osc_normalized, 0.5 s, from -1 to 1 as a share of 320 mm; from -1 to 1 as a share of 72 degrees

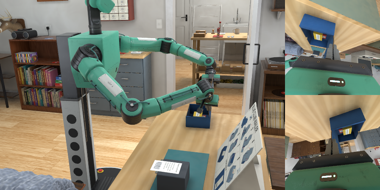R 718 -131 968, 13 66 -74, -98 20 1, 2. L 733 138 965, 4 -66 -75, 100 8 -1, 2. Base. Camera 685 -1646 1563, -20 92 -32, 98 20 -4

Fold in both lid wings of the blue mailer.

[-0.064, 0.028, -0.003, -0.001, -0.021, -0.371, 1.00, -0.061, -0.018, -0.003, 0.001, -0.029, 0.382, 1.00, 0.000, 0.000, 0.000]
